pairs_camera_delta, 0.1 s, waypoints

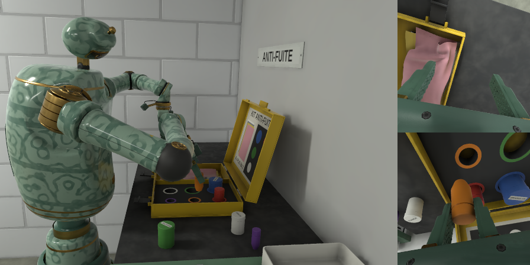R 5 155 1045, 45 86 25, -12 -22 97, 29. L -162 13 1372, -3 97 22, -16 -22 96, 80. Base. Camera 1328, 2 -97 -22

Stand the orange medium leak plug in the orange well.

R: position x=-11 y=+14 z=+22 rotation rx=-0.6 ry=-0.4 rz=+0.7 grip=-4 | L: position x=+0 y=+0 z=+0 | base forward=+1 left=+0 turn_left=+0.0
